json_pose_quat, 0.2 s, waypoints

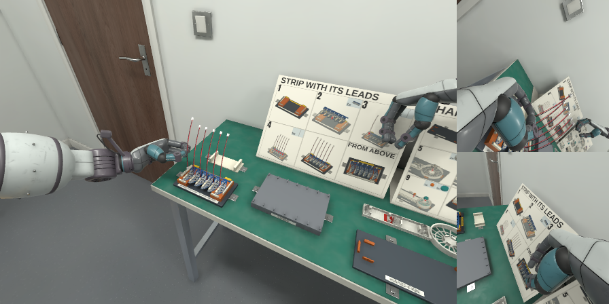R 764 -381 197, -24 20 -95, 94 31 -17, 15, tips 21 40 153, 30 75 154, 6 75 154. L 761 182 106, -16 -99 4, -95 16 27, 0, tips 24 -50 133, 28 -65 134, 9 -55 84. Base. Camera 243 9 525, 79 8 -61, 10 -100 0
{"right": {"position": [0.764, -0.381, 0.197], "rotation": [0.155, -0.587, -0.794, -0.009], "gripper": 0.015, "thumb": [0.021, 0.040, 0.153], "index": [0.030, 0.075, 0.154], "middle": [0.006, 0.075, 0.154]}, "left": {"position": [0.761, 0.182, 0.106], "rotation": [0.608, 0.518, -0.459, 0.388], "gripper": 0.000, "thumb": [0.024, -0.050, 0.133], "index": [0.028, -0.065, 0.134], "middle": [0.009, -0.055, 0.084]}, "base": [0.000, 0.000, 0.000]}

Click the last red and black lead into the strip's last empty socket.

{"right": {"position": [0.764, -0.380, 0.197], "gripper": 0.014, "thumb": [0.022, 0.040, 0.153], "index": [0.030, 0.076, 0.155], "middle": [0.006, 0.075, 0.155]}, "left": {"position": [0.755, 0.182, 0.099], "rotation": [0.614, 0.513, -0.454, 0.393], "thumb": [0.025, -0.052, 0.132], "index": [0.028, -0.063, 0.134]}}
